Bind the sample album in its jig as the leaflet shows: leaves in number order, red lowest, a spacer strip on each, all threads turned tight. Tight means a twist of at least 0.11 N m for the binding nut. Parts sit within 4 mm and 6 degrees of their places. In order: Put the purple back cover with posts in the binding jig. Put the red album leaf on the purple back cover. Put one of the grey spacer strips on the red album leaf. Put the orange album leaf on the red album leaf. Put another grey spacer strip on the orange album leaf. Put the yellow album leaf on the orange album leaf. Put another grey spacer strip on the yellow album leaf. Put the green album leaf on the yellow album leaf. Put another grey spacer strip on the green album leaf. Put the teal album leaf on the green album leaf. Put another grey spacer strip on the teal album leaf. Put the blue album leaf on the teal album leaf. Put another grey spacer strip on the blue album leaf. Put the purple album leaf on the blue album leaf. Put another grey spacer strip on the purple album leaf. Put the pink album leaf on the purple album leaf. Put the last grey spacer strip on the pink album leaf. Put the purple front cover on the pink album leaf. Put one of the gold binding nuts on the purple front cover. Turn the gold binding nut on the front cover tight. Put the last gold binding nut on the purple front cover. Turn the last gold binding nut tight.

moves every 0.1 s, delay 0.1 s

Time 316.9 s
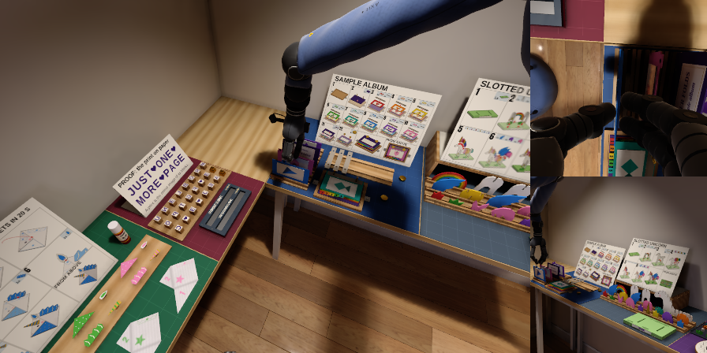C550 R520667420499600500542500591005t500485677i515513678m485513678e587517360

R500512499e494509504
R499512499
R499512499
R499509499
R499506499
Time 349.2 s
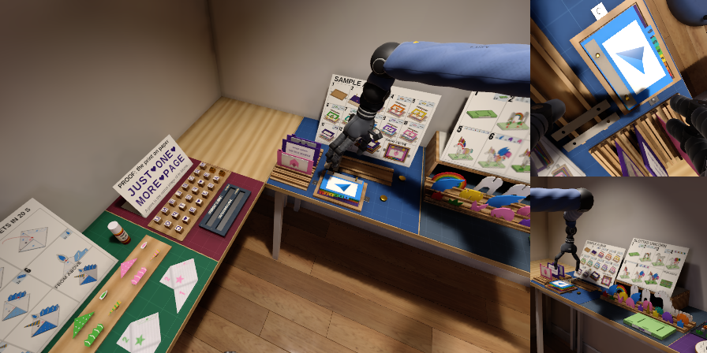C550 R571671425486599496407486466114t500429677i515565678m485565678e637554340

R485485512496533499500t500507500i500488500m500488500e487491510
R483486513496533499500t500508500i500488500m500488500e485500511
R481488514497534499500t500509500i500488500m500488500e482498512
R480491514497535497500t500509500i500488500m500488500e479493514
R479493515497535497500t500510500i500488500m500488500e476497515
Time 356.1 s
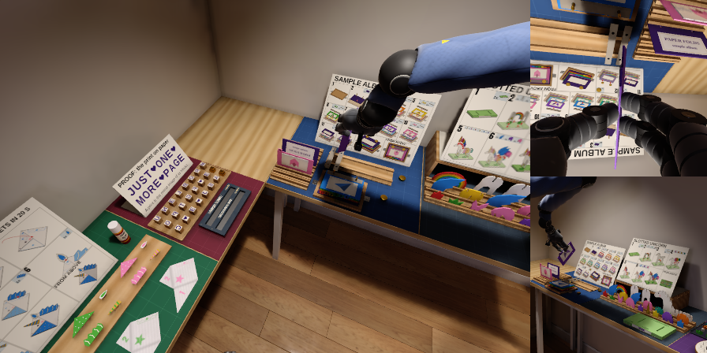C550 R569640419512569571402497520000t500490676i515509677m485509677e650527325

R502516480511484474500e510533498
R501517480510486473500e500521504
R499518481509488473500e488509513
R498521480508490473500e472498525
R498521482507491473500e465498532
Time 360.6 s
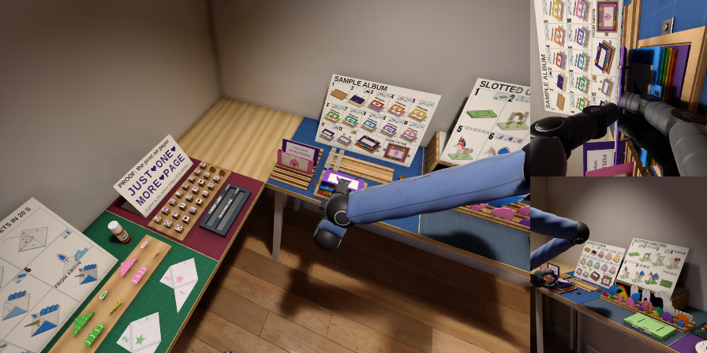C550 R566688398541524588490597479000t500490676i515509677m485509677e636594335

Rt500511495i500491496m500491496
Rt500499500i500500501m500501500
Rt500498500i500502500m500502500
Rt500498500i500503500m500503500
Rt500497500i500504500m500503500
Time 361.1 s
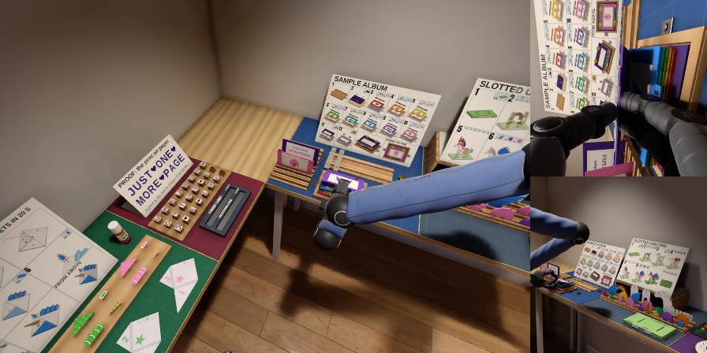C550 R566688398541524588490597479002t500487676i515510678m485511678e636594335

Ri500505500m500503500
Rt500498499
Ri500506501
Ri500506501m500501500
Ri500507501
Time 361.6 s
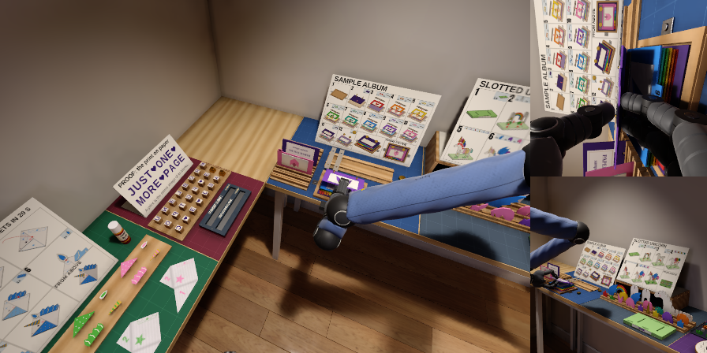C550 R566688399541524588490597479007t500484675i515512676m485515678e636594335

R499501498
R499503498i500507502
R498504495i500508503
R496502490i500510503
R494500485
R492496482i500506502
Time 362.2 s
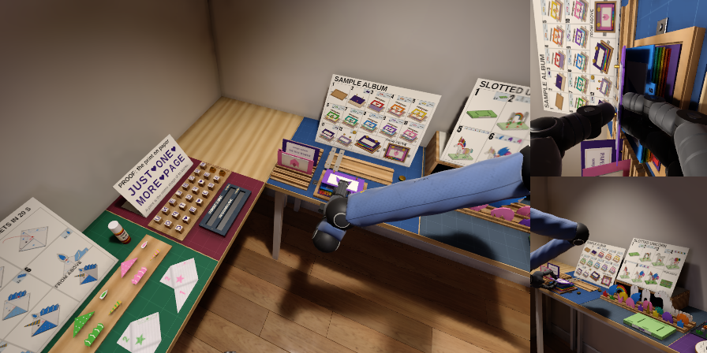C550 R565689396541524588490597478010t500484675i515517678m485515678e636597334

R491485483499499500500t500500501i500500501
R492472486497500501500t500499501i500496500
R495466490496500502500i500496499m500501500e523494483
R498468495496500502500t500499500
R498469498497499501500
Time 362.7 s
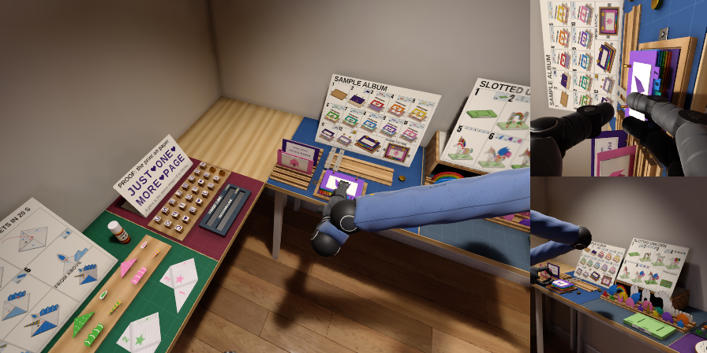C550 R562678389540530587487596473010t500483676i515517678m485516678e646598325

R498470499498499501500t500499500
R498478499499500501500
R499490499
R499497499
hold
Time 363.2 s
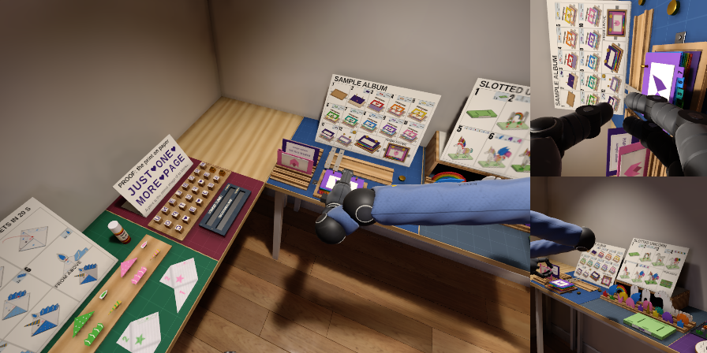C550 R561668389540534585486594470012t500482676i515517678m485516678e651598319

hold
Rt500495502i500505502m500505502
Rt500476507i500524506m500524506
Rt500453507i500550506m500547506
Rt500439499i500553501m500553501
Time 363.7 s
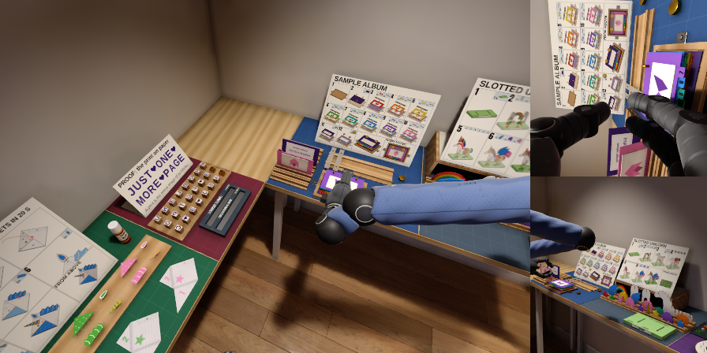C550 R561668388540533586486594470041t500467682i515531683m485531682e651597320

Rt500452494i500549493m500550494
Rt500474494m500532493
Rt500487495
hold
Rt500498499i500501500m500500499
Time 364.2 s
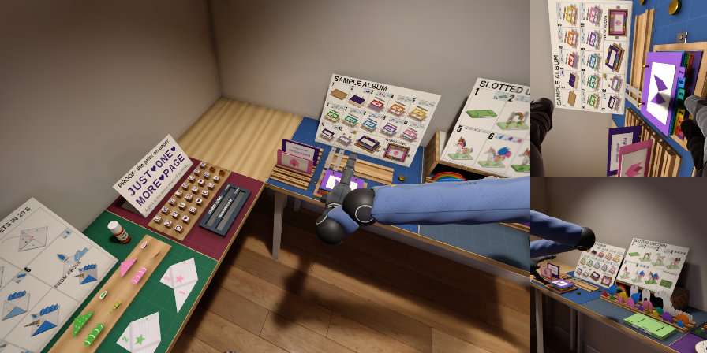C550 R561668388540533586486594470152t500409677i515589678m485590678e651598320

R501497501500499503500t500509500i500491500m500491500
R503495505499499508500t500513500i500488500m500488500
R506494509499499512500t500512500i500489500m500488500
R509494511498499515500t500509500i500489500m500489500
R510493513497500516500t500507500i500489500m500489500
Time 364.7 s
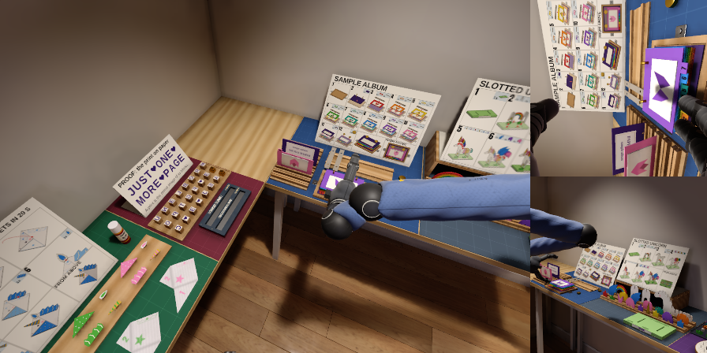C550 R564667392534539586473591469132t500422677i515577678m485576678e656589317

R512494516496501519500t500506500i500489500m500489500e517462492
R519498525493504525500t500506500i500489500m500489500e521461486
R523500535490507529500t500507500i500489500m500488500e524473475
R523505537487510528500t500508500i500489500m500488500e518493478
R521509537486513525500t500508500i500489500m500488500e506499493
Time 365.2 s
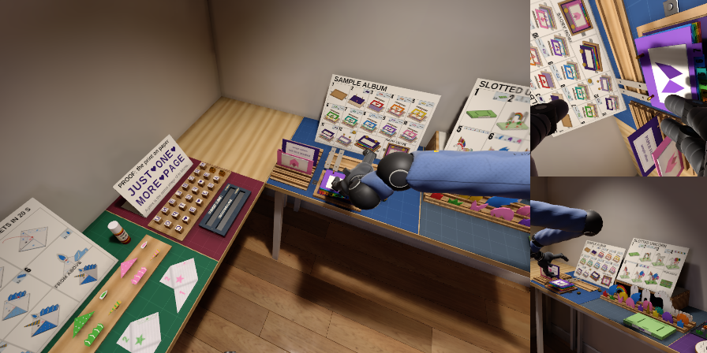C550 R574667405519559578434567465104t500432677i515559678m485558678e665576309

R519515538484517522500t500509500i500488499m500488497e494499510
R516517539483519520500t500509500i500488494m500488492e485500520
R512518538482520517500t500509500i500488488m500487486e476502529
R508519535482521514500t500509500i500488484m500488486
R503519532482522512500t500510495i500489488m500490490
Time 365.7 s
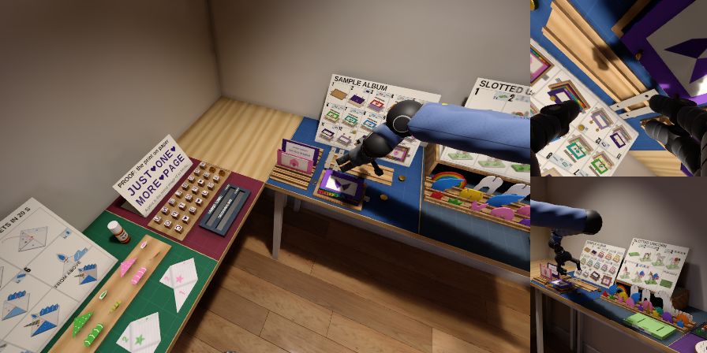C550 R583678426512585551405526480070t500446677i515539669m485537667e656577320

R499518531482523511500t500512490i500490494m500490496
R494518531482525511500t500512485i500491498e450507545
R489518529481527510500t500512486i500494499m500494499e442496549
R485514526483525509500t500510492i500496500e440487548
R483509522486522507500t500507497m500498500e443488540
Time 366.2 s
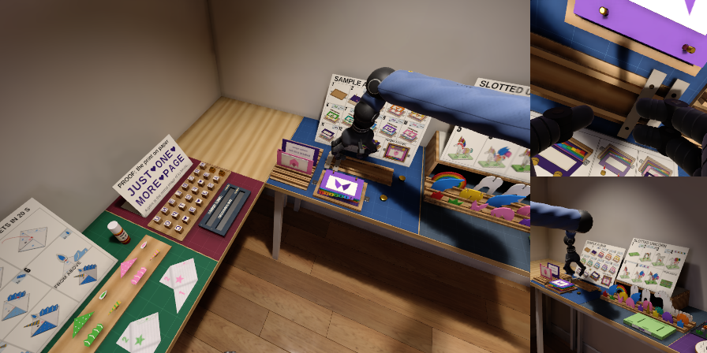C550 R581689442506599514403503522037t500466660i515525660m485525660e629576344

R486504514490517505500t500505499e454491530
R490501507494510503500t500505500i500499500e468493520
R496499503498504501500t500504500
Rt500504499i500498499m500498499
Rt500499500i500499500m500499500
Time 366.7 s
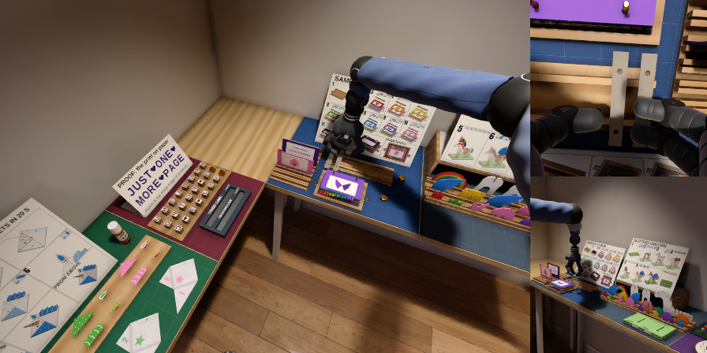C550 R576692447500600500410500543027t500474658i515524660m485524660e617572352

R498499499500500500500t500501500i500501500m500501500
Ri500501500m500501500
R499500499
R500505499e493499504
R499511499e490498506
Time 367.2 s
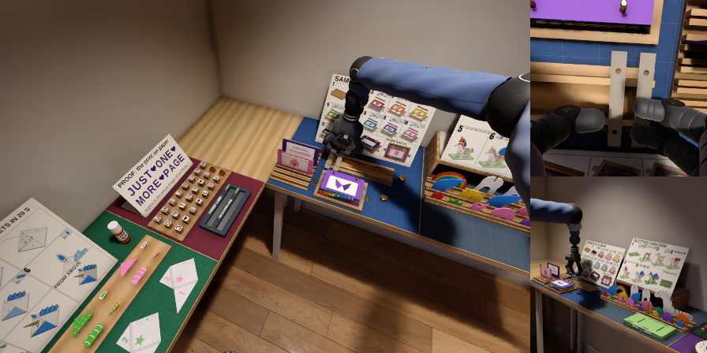C550 R576693447500600500410500543026t500475658i515524660m485524660e616572353

R499513499e491504504
R499514499
R499513499
R499511498
R499506498
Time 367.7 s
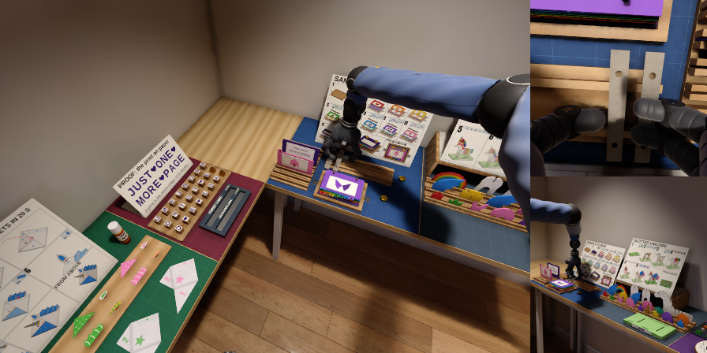C550 R576701447500600500410500543026t500475658i515524660m485524660e614575353

R499502499
hold
Rm500501501
Rt500505500i500496501m500496501
hold
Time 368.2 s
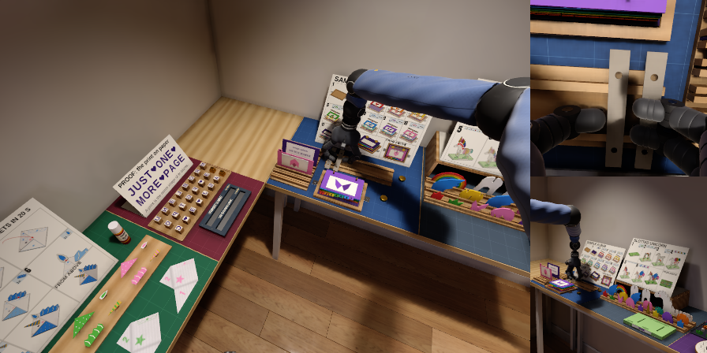C550 R576702448499600500410499543025t500475658i515523659m485523659e614575354

Ri500496501m500496501
Rt500503500i500496501m500496501
Rt500503500i500496501m500496501
Rt500503500i500496501m500496501
Rt500499500i500500501m500501501
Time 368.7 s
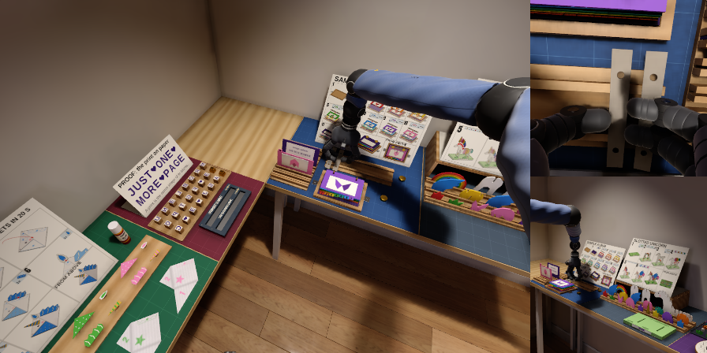C550 R576702448499600500410499543013t500481659i515516660m485516660e614575354

R499501498t500501498i500500499m500500499
Rt500502498i500499499m500499499
hold
Rt500503499i500498500m500498500
hold
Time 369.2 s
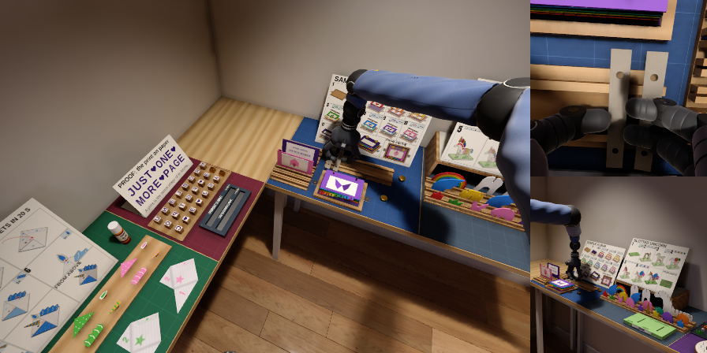C550 R576702448500600500410500543013t500481658i515516659m485516659e614576354

hold
hold
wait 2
Rt500503499
hold
R499498498
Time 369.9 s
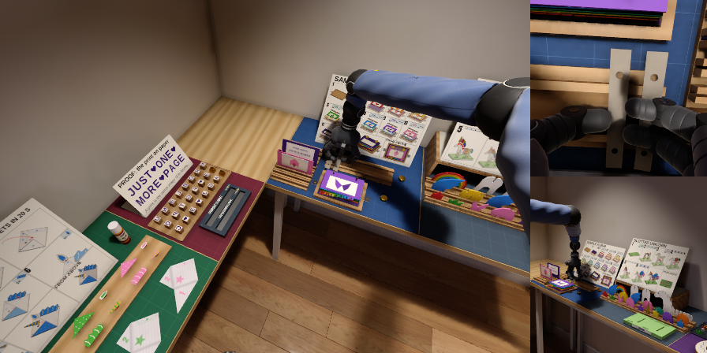C550 R576702448500600500410500543012t500481658i515516659m485516659e614576354

R499495498
R499489499500498499500
R500482499500495500500
R502475497500488500500
R504470493500481500500
